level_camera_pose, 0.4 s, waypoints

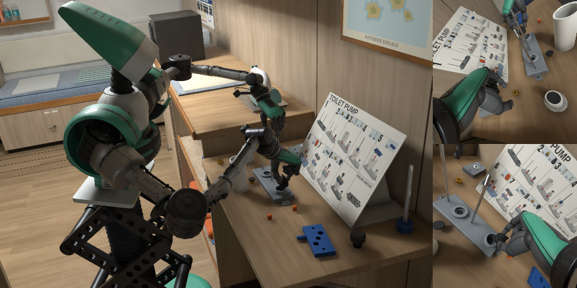R 150 672 1130, -4 100 7, 88 0 48, 9, tips 15 30 124, 16 64 125, 6 44 69, -10 41 61, -21 40 55. L 147 646 1419, 0 100 -1, -56 1 83, 20, tips 15 -23 124, 15 -72 125, 6 -44 74, -10 -40 66, -21 -39 60. Base. Camera 1550, -4 42 91, 100 10 0
R538668533496600507588500548009t500500500i500500500m500500500r500500500l500500500 L537661605500600499444501583020t500500500i500500500m500500500r500500500l500500500 B500500500

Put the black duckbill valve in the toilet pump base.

R535670535496600507587500549000t501507498i501492498r500499501l500500499 Lr500500499
